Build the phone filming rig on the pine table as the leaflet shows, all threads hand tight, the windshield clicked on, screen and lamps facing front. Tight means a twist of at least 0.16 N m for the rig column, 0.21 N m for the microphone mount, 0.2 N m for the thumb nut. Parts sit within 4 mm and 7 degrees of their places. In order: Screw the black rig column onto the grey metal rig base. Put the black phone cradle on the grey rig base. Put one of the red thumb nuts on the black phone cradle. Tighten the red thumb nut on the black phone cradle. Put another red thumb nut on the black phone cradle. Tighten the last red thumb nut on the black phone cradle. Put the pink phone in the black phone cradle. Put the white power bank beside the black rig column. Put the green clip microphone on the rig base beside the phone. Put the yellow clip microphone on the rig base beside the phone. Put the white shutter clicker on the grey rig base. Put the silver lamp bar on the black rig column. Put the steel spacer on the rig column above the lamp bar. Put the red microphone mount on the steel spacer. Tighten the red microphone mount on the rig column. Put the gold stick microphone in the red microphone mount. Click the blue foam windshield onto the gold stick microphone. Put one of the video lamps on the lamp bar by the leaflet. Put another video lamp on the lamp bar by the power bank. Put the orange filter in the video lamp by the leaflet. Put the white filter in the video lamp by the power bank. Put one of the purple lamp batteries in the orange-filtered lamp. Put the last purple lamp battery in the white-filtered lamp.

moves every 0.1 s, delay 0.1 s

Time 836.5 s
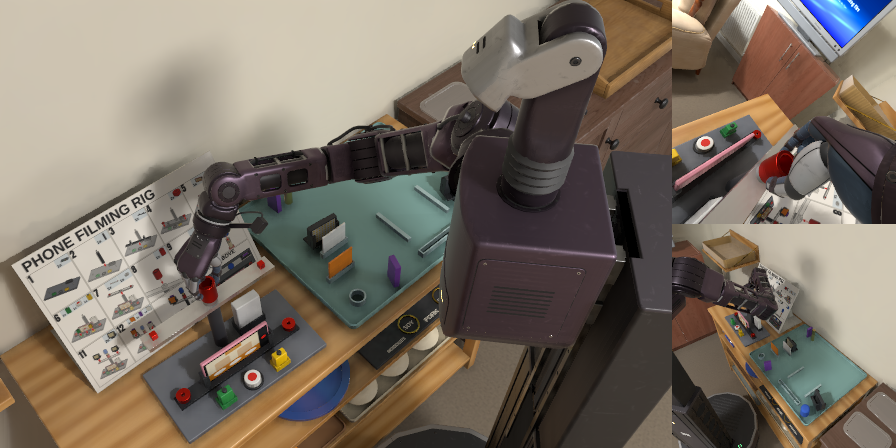C549 R440745423501600502442502419020t511516605i513560606m505538559r492534552l482533548e515702461

Rt486505500i514495500
Rt486508500i513493500
Rt493509499i506492499
Rt502511499i498490498
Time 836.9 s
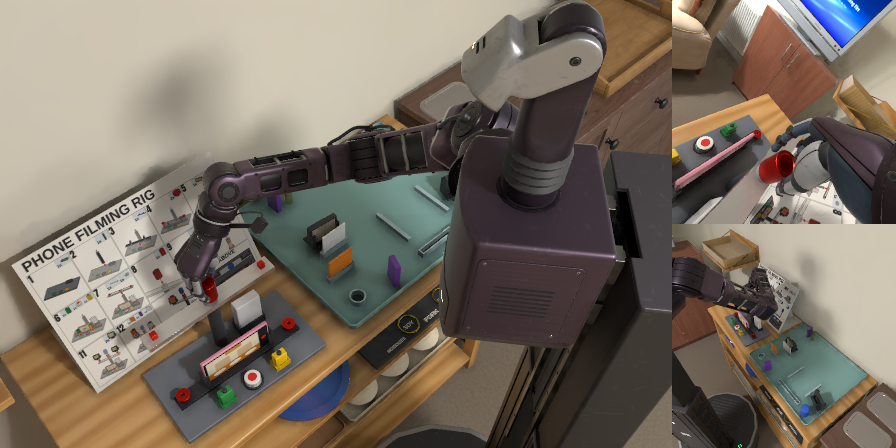C549 R440745423501600502442502419014t496520605i528555606m505538559r492534552l482533548e515702462

Rt510514499i493487497
Rt511513499i493487496
Rt512508500i494490497
R501500498t512508500i493491497
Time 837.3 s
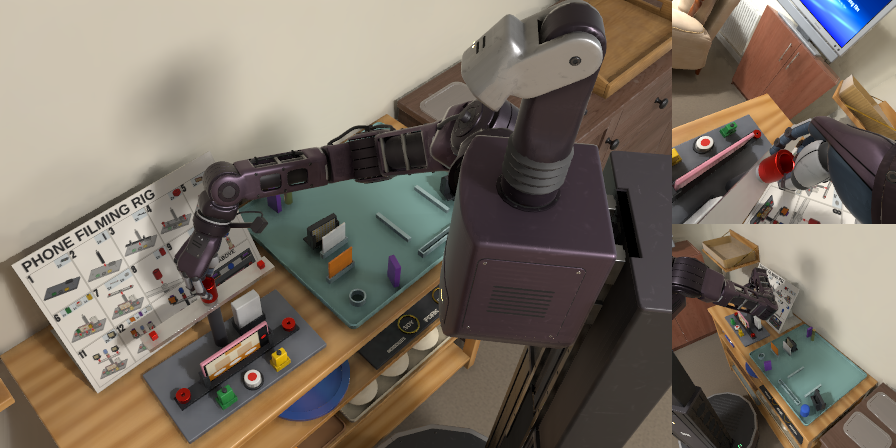C549 R440745424501600502442502419006t498526604i526551605m505538559r492534552l482533548e515702462

Rt513509499i493491496
Rt513510498i493491496
Rt513511497i493490495
Rt513512497
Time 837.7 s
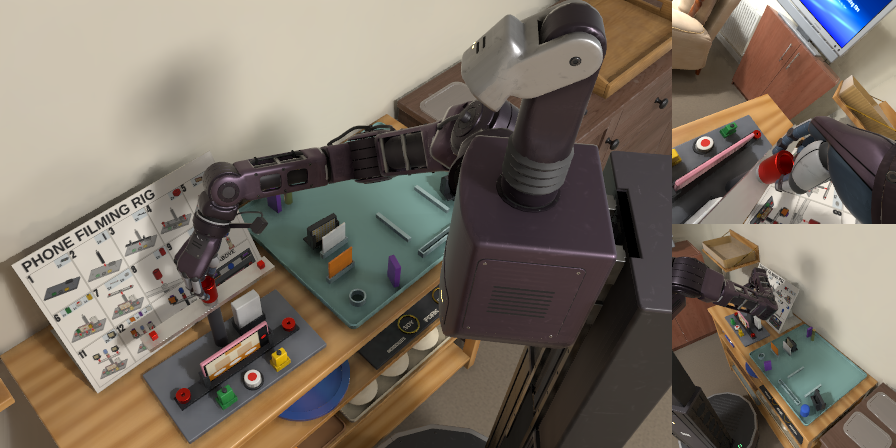C549 R440745423501600502442502419011t501522605i522554605m505538559r492534552l482533548e515702462

Rt513513497i495489496
Rt512514496i496488496
hold
Rt504499500i497502500
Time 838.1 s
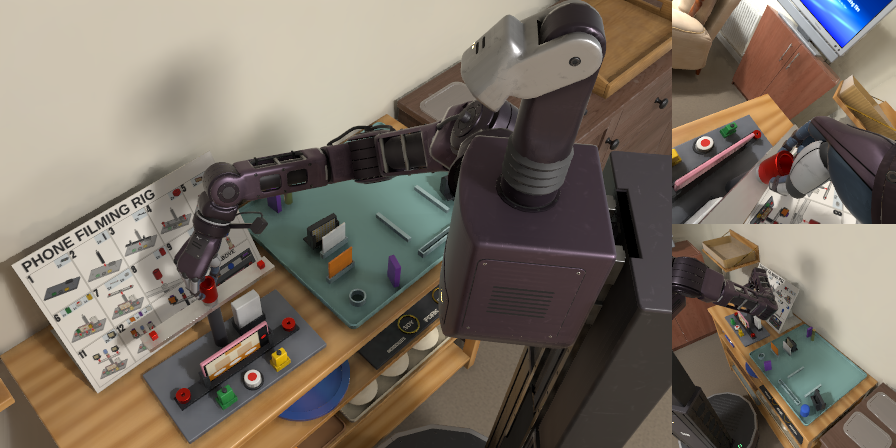C549 R440745423501600502442502419016t509519605i514557605m505538559r492534552l482533548e515702461

Rt501496500i499505500
Rt499497500i502504500
Rt493499500i507501500
Rt487503500i512497500
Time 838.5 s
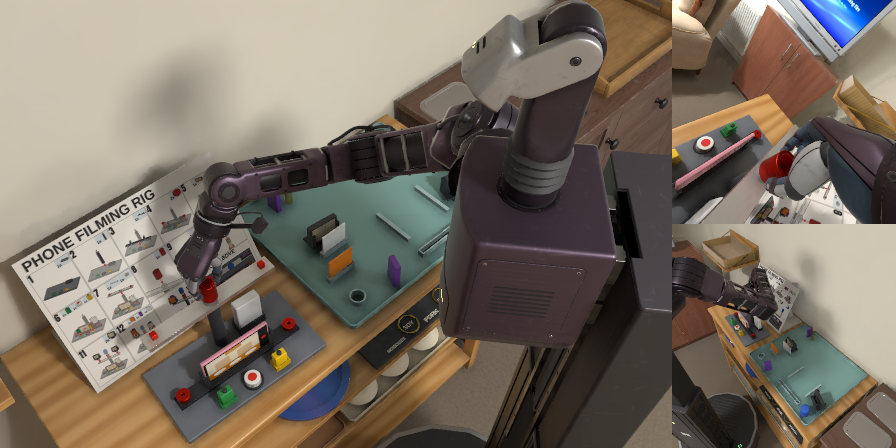C549 R440745423501600502442502419021t511516605i513561605m505538559r492534552l482533548e515702462

Rt485507500i514493500
Rt490509500i509492500
Rt499510500i502491499
Rt508513500i495488498
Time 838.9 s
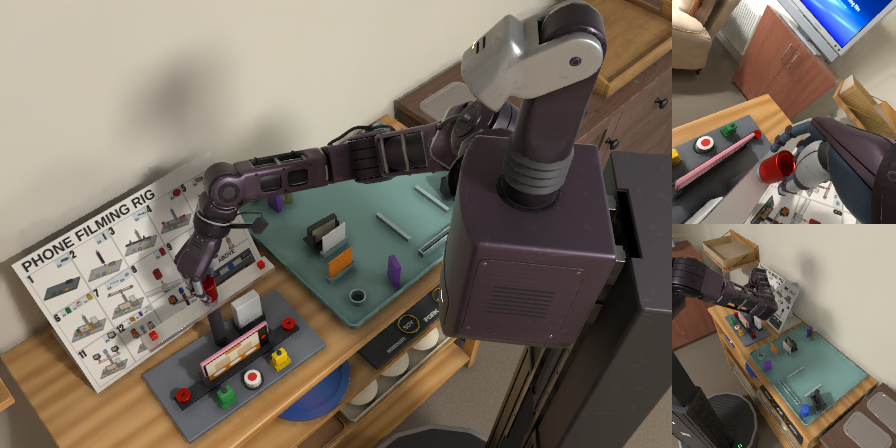C549 R440745423501600502442502419012t495522605i528554605m505538559r492534552l482533548e515702462

Rt511515499i492487496
Rt512510500i493490497
Rt512508499
Rt513509499i494490496
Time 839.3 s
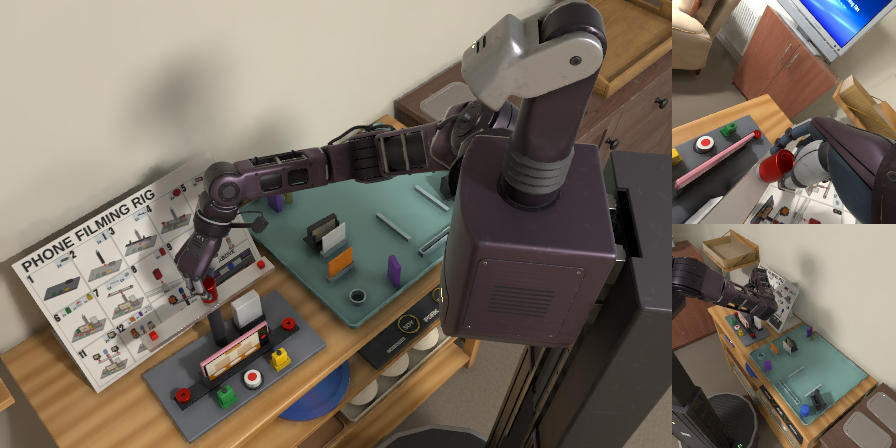C549 R440745423501600502442502419008t498524605i525552606m505538559r492534552l482533548e515702462

Rt512510498i493490496
Rt513511497
Rt513512497i493490496
Rt513513497i494489496
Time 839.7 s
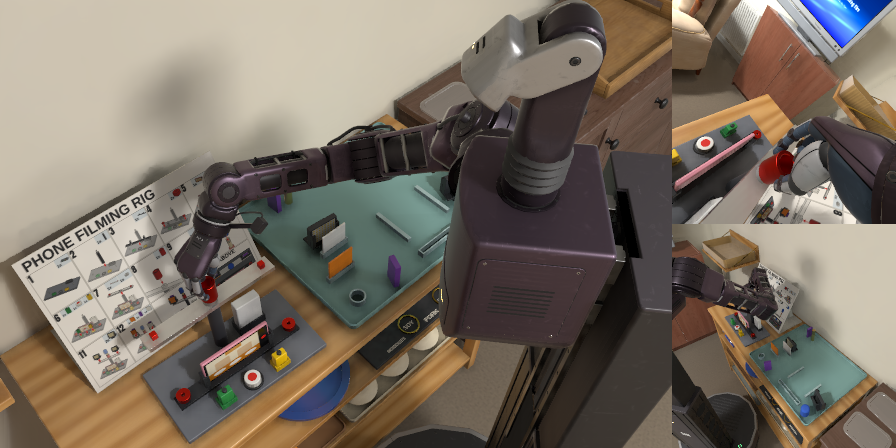C549 R440745423501600502442502419012t503521605i521554606m505538559r492534552l482533548e515702461

Ri495488496
Rt510515496i497487496
Rt504500499i497501499
Rt502497499i498504499
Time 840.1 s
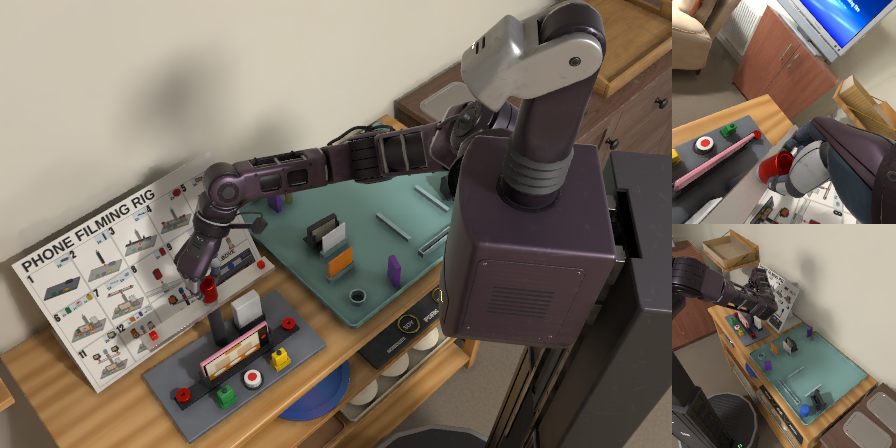C549 R440745423500600502442502419016t510519605i513557606m505538559r492534552l482533548e515702461

Ri500504500
Rt496498500i505502500
Rt490501500i511499500
Rt485506500i514494500
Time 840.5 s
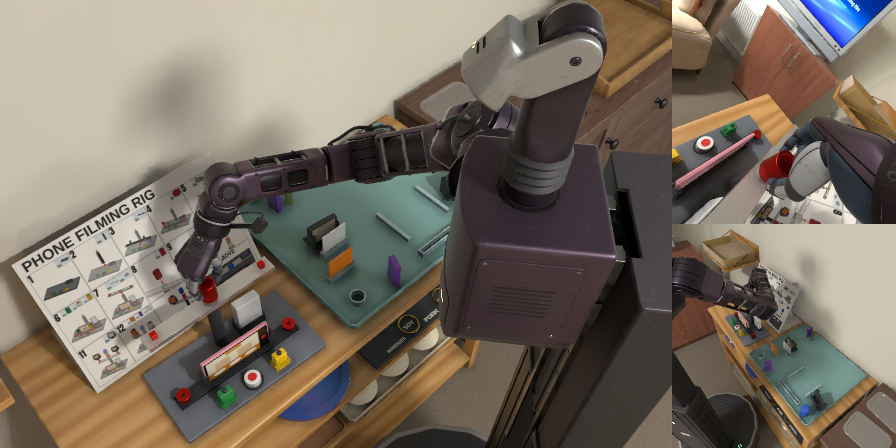C549 R440745423501600502442502419021t509516604i515561605m505538559r492534552l482533548e515702462

Rt487508500i512493500
Rt495509500i505492499
Rt504511500i497489498
Rt510514499i492487496
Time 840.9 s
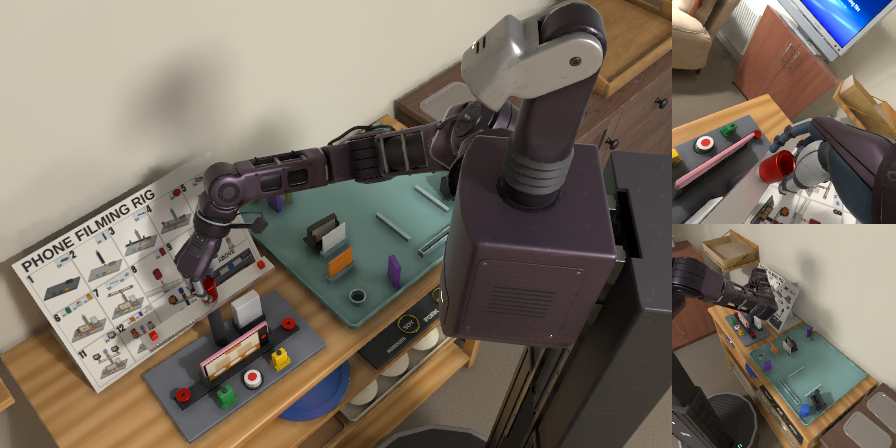C549 R440745423501600502442502419009t496523604i528552605m505538559r492534552l482533548e515702462

Rt513510500i493490497
hold
Rt512509499i494490497
Rt512510498i493490496
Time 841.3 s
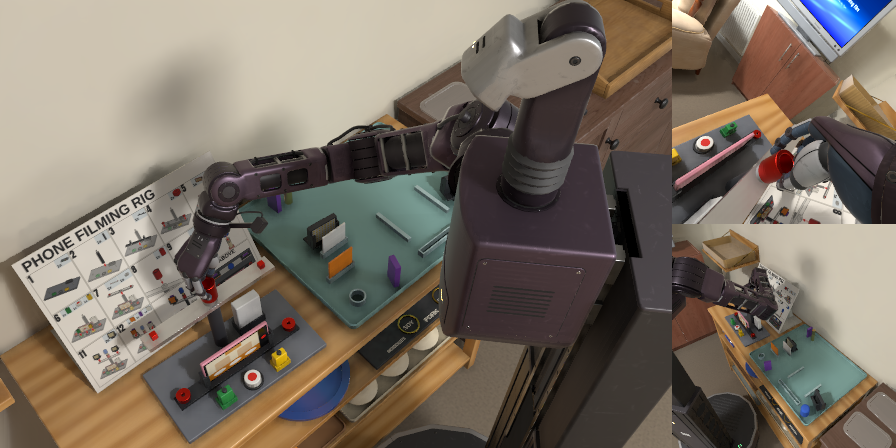C549 R440745423501600502442502419008t499524605i525552605m505538559r492534552l482533548e515702462

Rt512510498
Rt513511497i493490496
Rt513512497i494490496
Rt513514496i494489496
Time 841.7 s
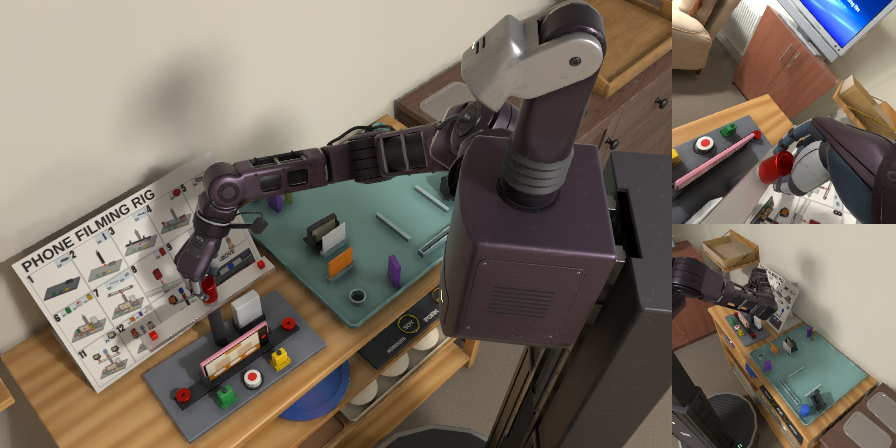C549 R440745423501600502442502419013t504520605i520554606m505538559r492534552l482533548e515702461

Ri496488496
Rt505501500i496501500
Rt503498500i498503500
Rt502497500i499504500
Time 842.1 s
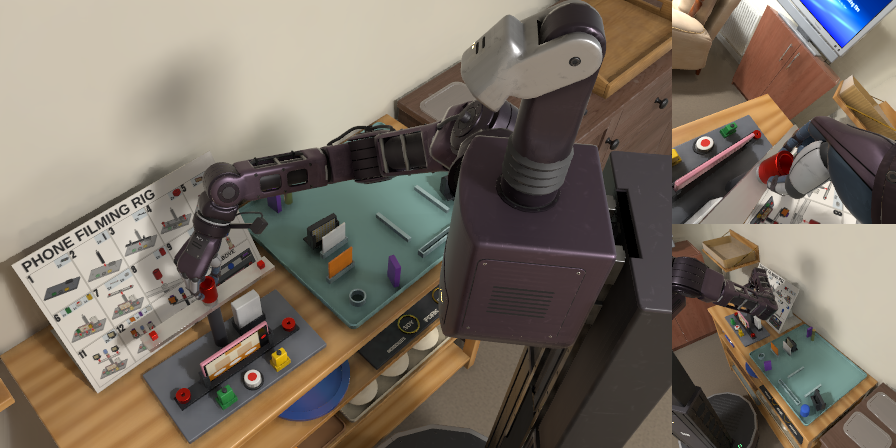C549 R440745423501600502442502419017t510518605i513558606m505538559r492534552l482533548e515702461

Rt498497499i502503499
Rt492500500i508500500
Rt486504500i513496500
Rt485508500i513493500
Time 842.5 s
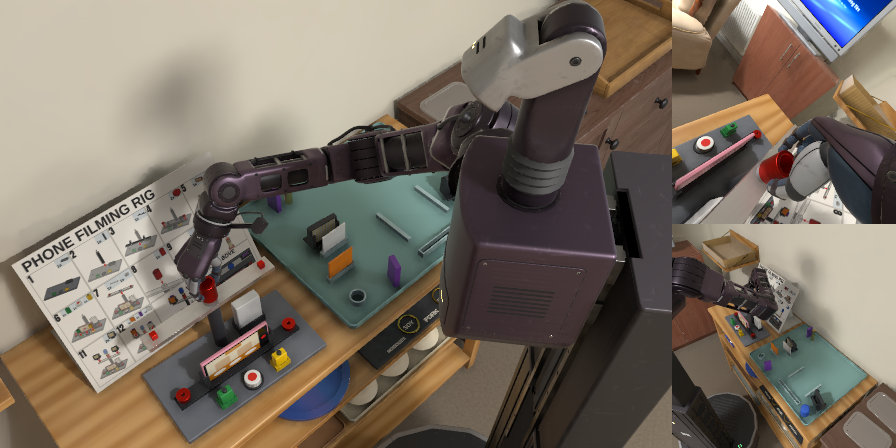C549 R440745423501600502442502419021t506516605i518561605m505538559r492534552l482533548e515702462

Rt491509500i507492500
Rt501510500i500490499
Rt509513499i494488497
Rt512515499i493487496
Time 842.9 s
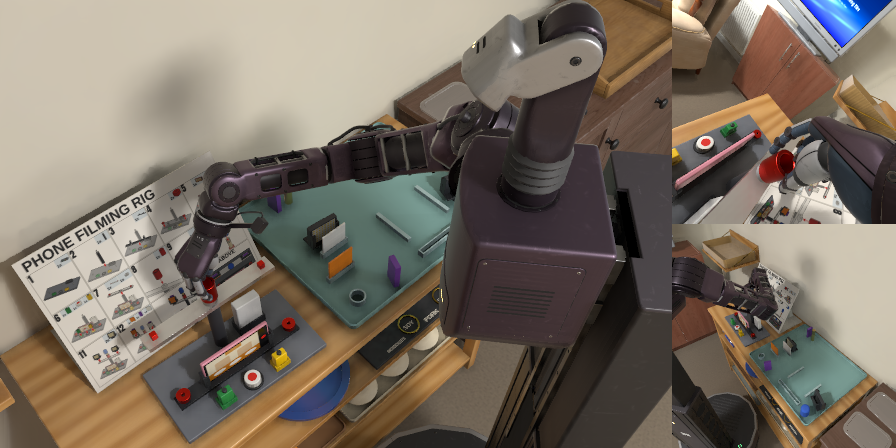C549 R440745424500600502442502419008t496524605i527551605m505538559r492534552l482533548e515702462

R500500498t512509500i493490497
Rt512508500
Rt512509499i493490496
Rt512510498i493490496
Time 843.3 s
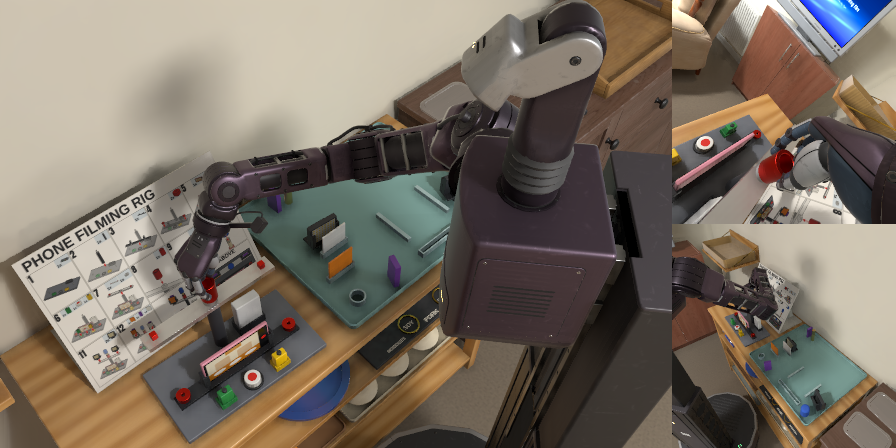C549 R440745423501600502442502419009t499524605i525552606m505538559r492534552l482533548e515702461

Rt513511497i493490495
Rt513512497i493490496
Rt513513497
Rt512514496i496488496
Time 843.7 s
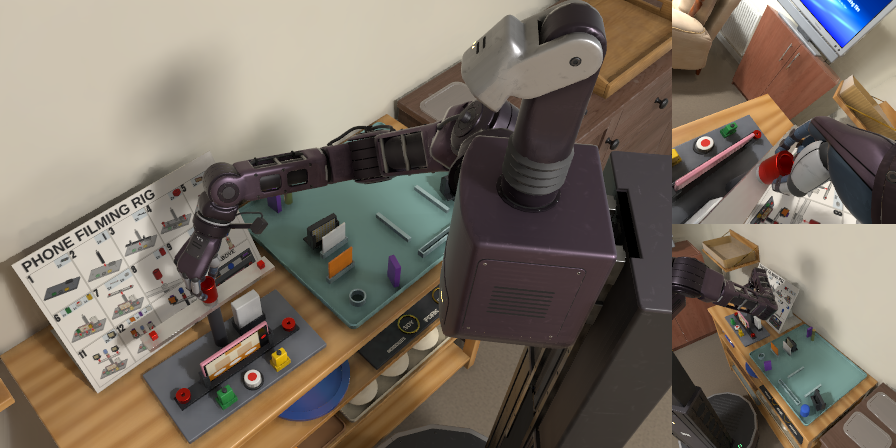C549 R440745423501600502442502419014t505520605i517555606m505538559r492534552l482533548e515702461

hold
Rt503500499i497502499
Rt502497500i499504500
Rt499497500i500504500
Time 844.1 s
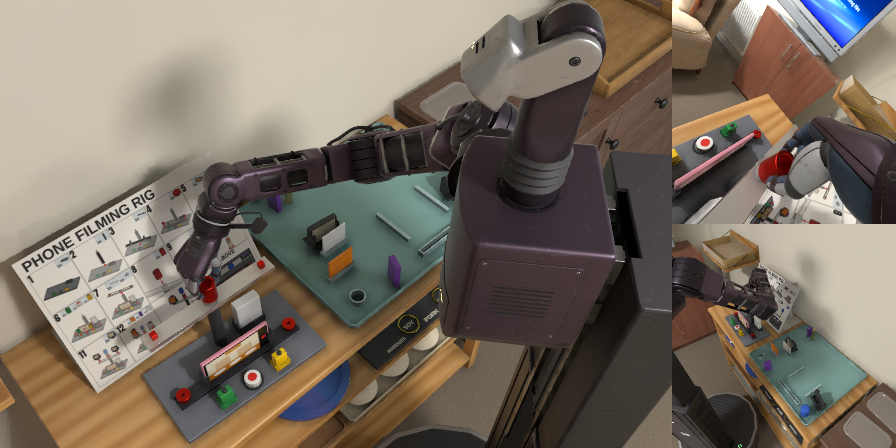C549 R440745423501600502442502419017t511518604i513558605m505538559r492534552l482533548e515702461

Rt495499500i506502500
Rt488502500i511498500
Rt485506500i514494500
Rt489508500i510492500
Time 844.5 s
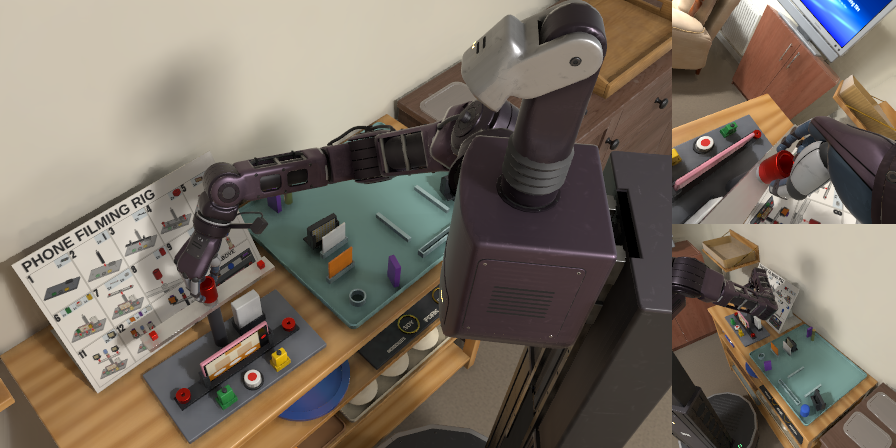C549 R440745423501600502442502419019t503517605i521560605m505538559r492534552l482533548e515702461

Rt497510499i503491499
Rt506512500i496489498
Rt511514499i493487496
Rt512510500i493490497
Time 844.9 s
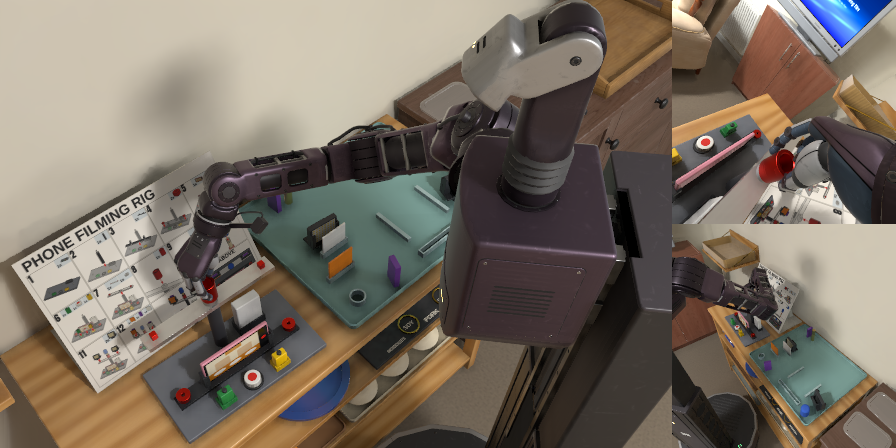C549 R440745424500600502442502419007t497525605i527551605m505538559r492534552l482533548e515702462

hold
Rt512509499i493490496
Rt512510498i493490496
Rt512510497
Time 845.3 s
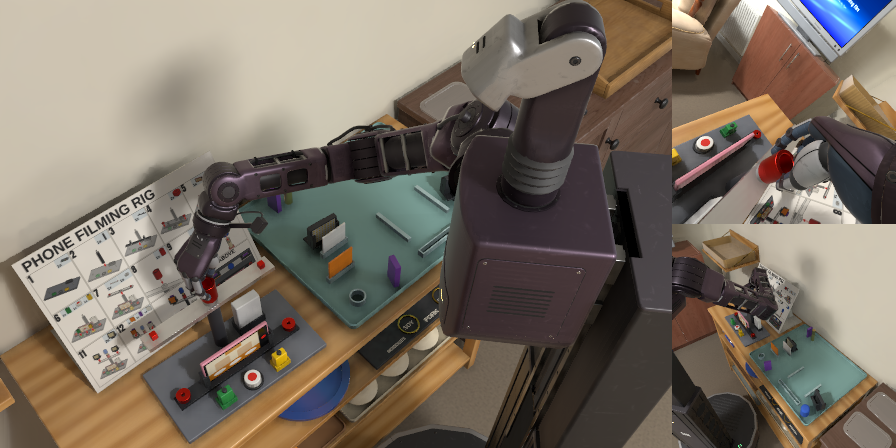C549 R440745423501600502442502419010t500523605i524553606m505538559r492534552l482533548e515702461

Rt513512497i494490496
Rt513513497i494489496
Ri494489496
Rt510515496
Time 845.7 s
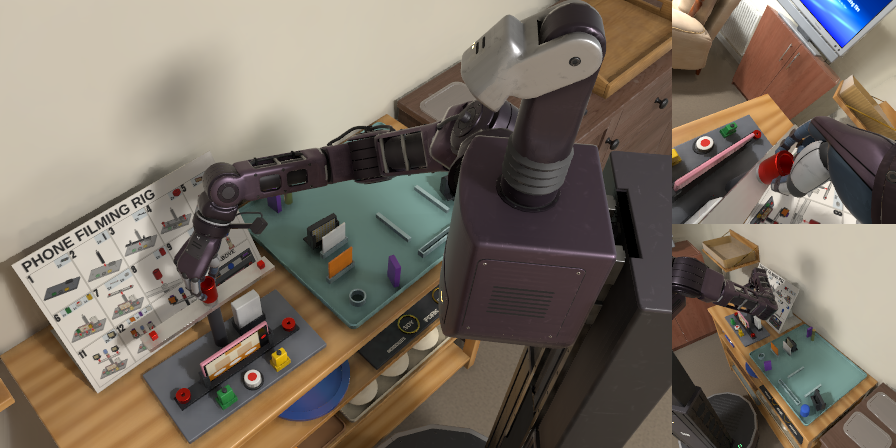C549 R440745423501600502442502419015t506519605i517556606m505538559r492534552l482533548e515702461

Rt504501499i497501499
Rt503498499i499503500
Rt502497500i500504500
Rt497498500i503502500
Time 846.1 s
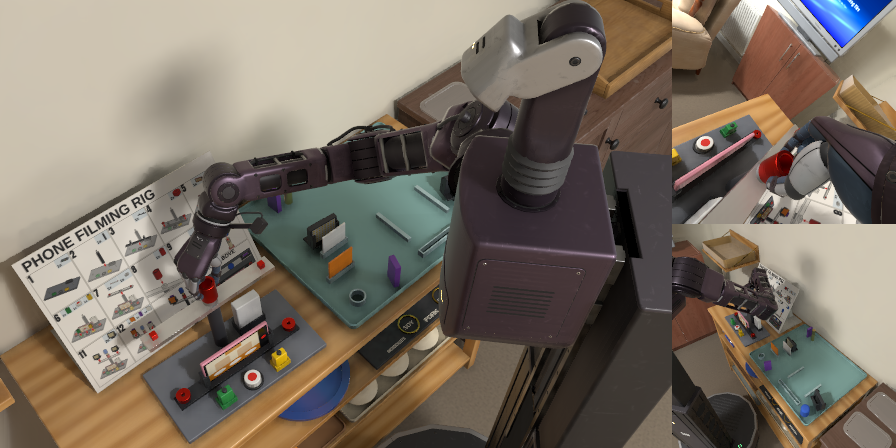C549 R440745423501600502442502419019t511517604i513559605m505538559r492534552l482533548e515702461

Rt490500500i509500500
Rt485505500i513495500
Rt486508500i513493500
Rt493509500i506492500
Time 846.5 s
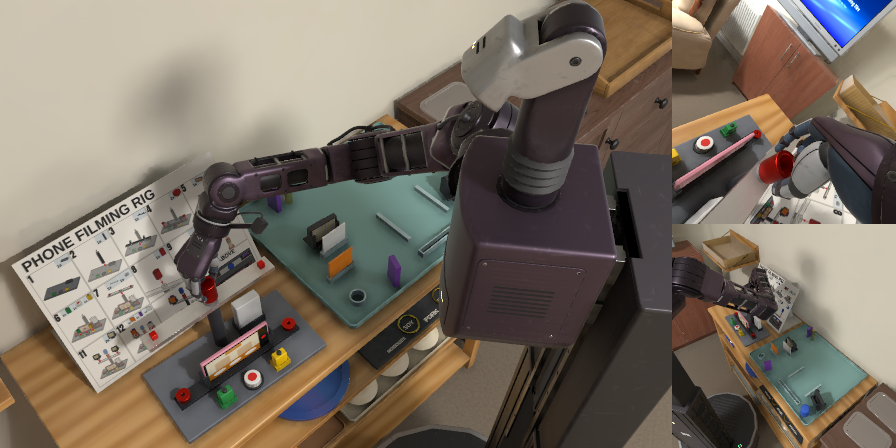C549 R440745423501600502442502419017t500518605i524558606m505538559r492534552l482533548e515702461

Rt503511499i499490498
Rt510514500i493487497
Rt511514499i493487496
Rt512509500i494490497
Rt512509499i493490496
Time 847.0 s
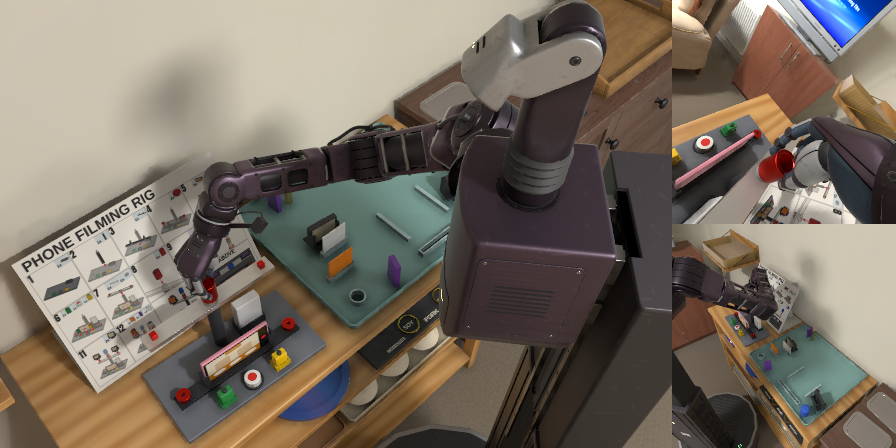C549 R440745424500600502442502419006t497525605i526551605m505538559r492534552l482533548e515702462

Rt513509499
Rt513510498i493490496
Rt513511497i493490495
Rt513512497i493490496
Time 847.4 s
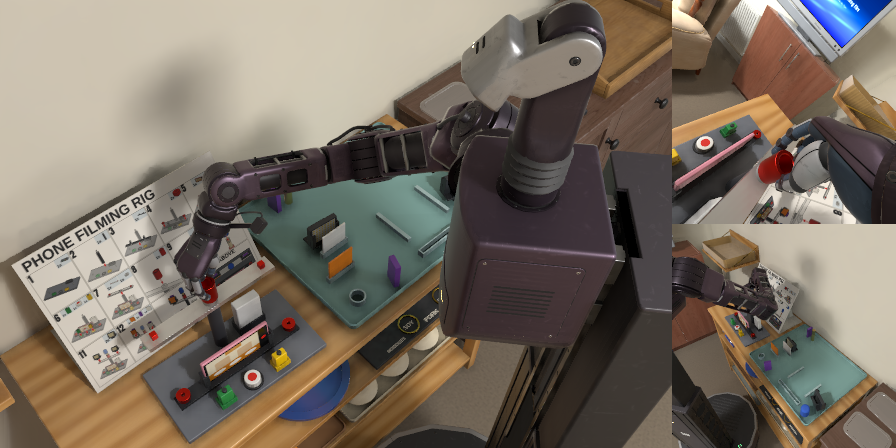C549 R440745423501600502442502419010t501522605i523553606m505538559r492534552l482533548e515702461

Rt513513497i494489496
Rt512514496i496488496
hold
Rt504499499i497502499
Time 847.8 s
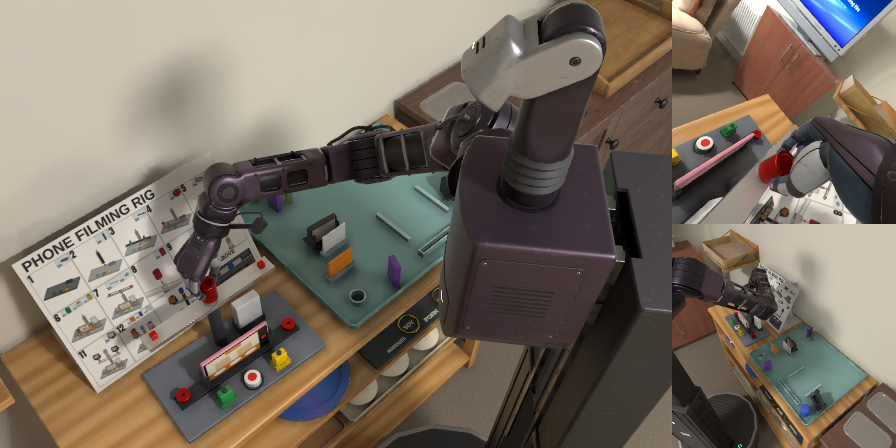C549 R440745423501600502442502419015t508519605i515556606m505538559r492534552l482533548e515702461

Rt502496500i499505500
Rt499497500i501504500
Rt493499500i506501500
Rt487503500i512497500
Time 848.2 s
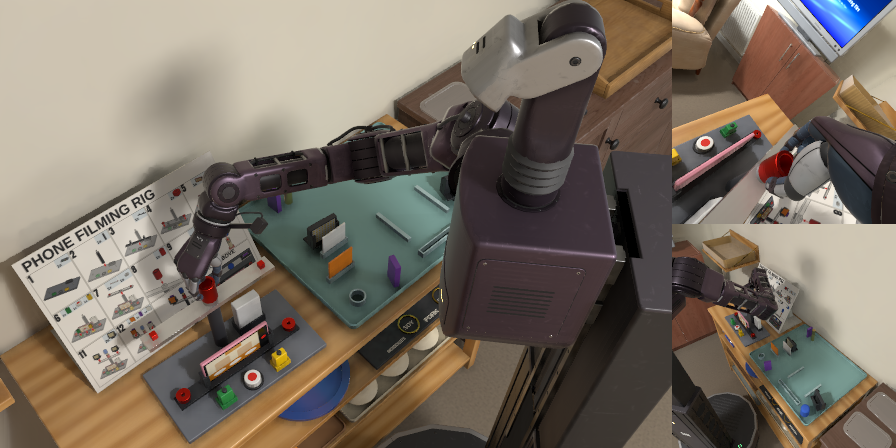C549 R440745423501600502442502419020t511516604i513560605m505538559r492534552l482533548e515702461

Rt485507500i514493500
Rt490509500i509492500
Rt499510500i502491499
Rt508513499i495488497
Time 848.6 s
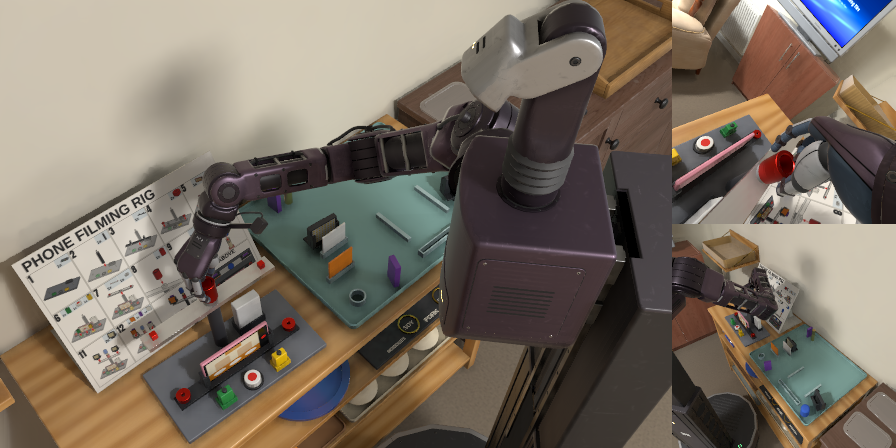C549 R440745423501600502442502419013t496521605i528555606m505538559r492534552l482533548e515702461

Rt511515499i492487496
Rt512509500i493490497
Rt512508500
R501500498t512509499i493490496
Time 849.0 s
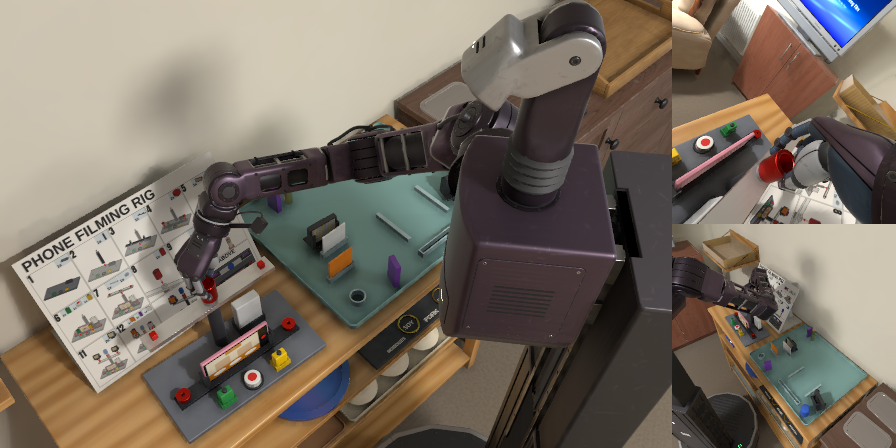C549 R440745424501600502442502419007t498525605i526551605m505538559r492534552l482533548e515702462

Rt512510498i493490496
Rt513511497i493490495
Rt513512497i494490496
Rt513513497i494489496
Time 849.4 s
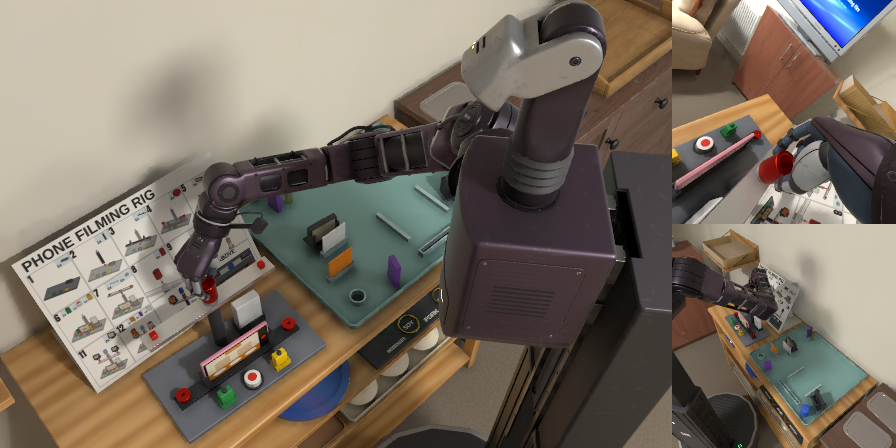C549 R440745423501600502442502419012t502521605i521554605m505538559r492534552l482533548e515702461

Rt512514496i495488496
Ri497488496
Rt504500500i497501500
Rt502497500i499504500
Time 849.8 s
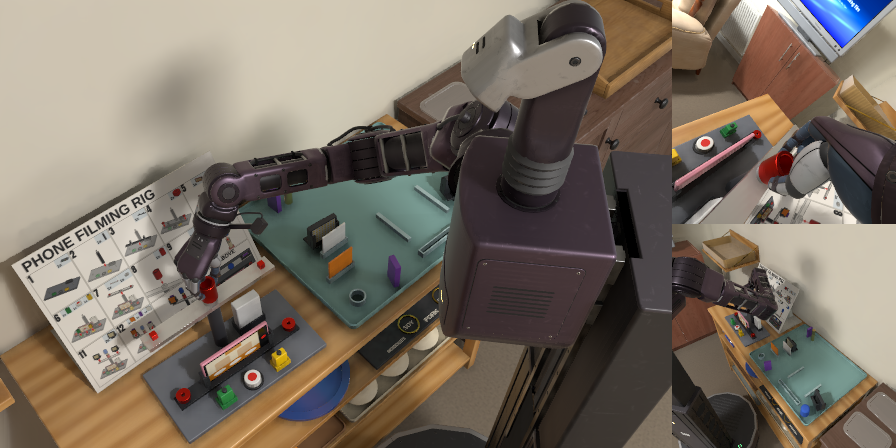C549 R440745423501600502442502419016t509519605i513557605m505538559r492534552l482533548e515702461

Ri500504500
Rt496498500i504502500
Rt489501500i510499500
Rt485506500i514495500
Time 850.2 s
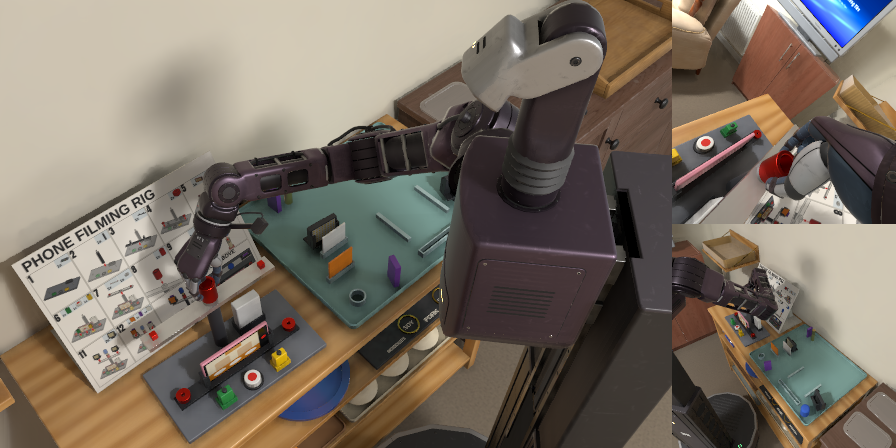C549 R440745423501600502442502419021t510516605i514561605m505538559r492534552l482533548e515702461

Rt487508499i512493500
Rt495510499i505492499
Rt505511500i498489498
Rt511514499i493487496
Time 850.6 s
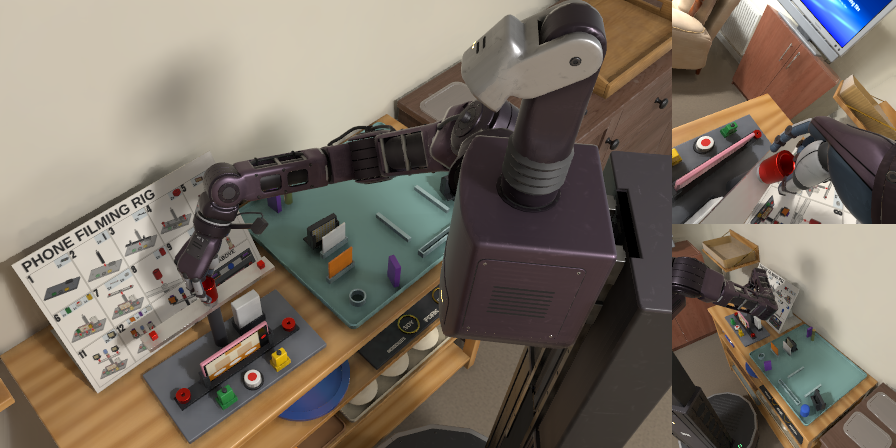C549 R440745423501600502442502419011t495522604i528554605m505538559r492534552l482533548e515702461

Rt513510500
Ri493490497
Rt512508499
Rt512509498i493490496
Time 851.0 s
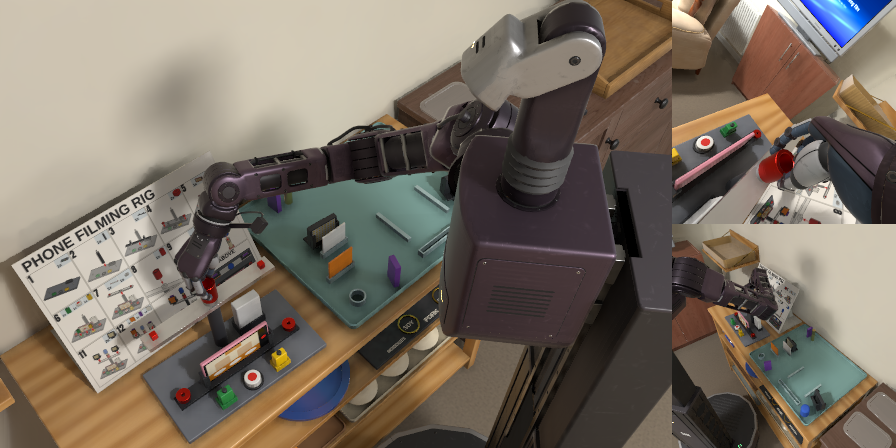C549 R440745424501600502442502419007t499524605i526551605m505538559r492534552l482533548e515702461

Rt513510498i493490496
Rt513511497i493490495
Rt513512497i493490496
Rt512514496i494489496
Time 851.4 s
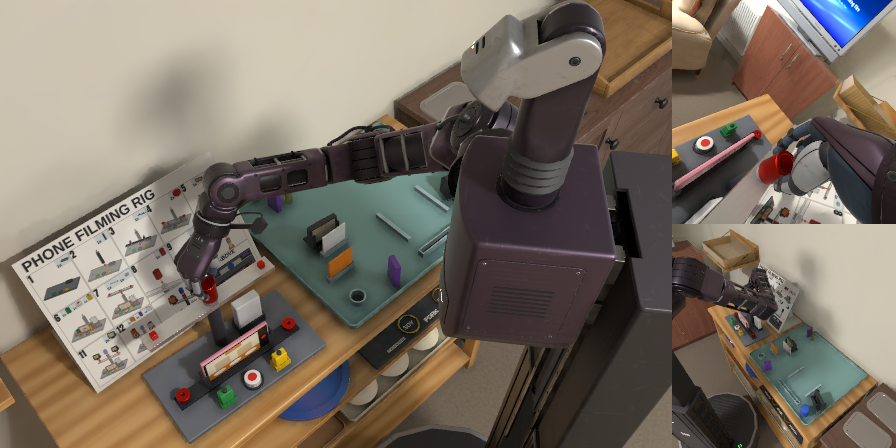C549 R440745423501600502442502419013t503521605i521554605m505538559r492534552l482533548e515702461

Rt511515496
Rt505501500i496501500
Rt503499500i498503500
Rt502497500i499504500
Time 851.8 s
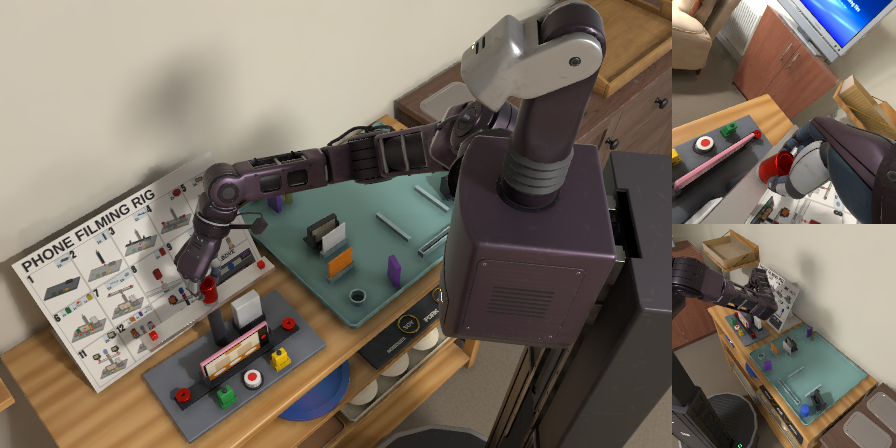C549 R440745423501600502442502419016t510519605i513557605m505538559r492534552l482533548e515702461

Rt498497500i502503500
Rt492500500i508500500
Rt486504500i513496500
Rt486508499i514493499
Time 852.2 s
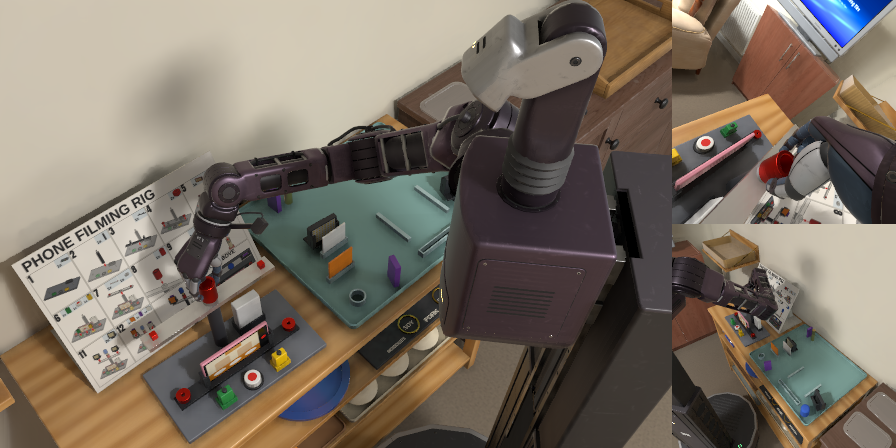C549 R440745423501600502442502419021t509516605i515561606m505538559r492534552l482533548e515702461

Rt492509499i508492499
Rt500510500i500491499
Rt508512500i494488498
Rt511514499i492487496
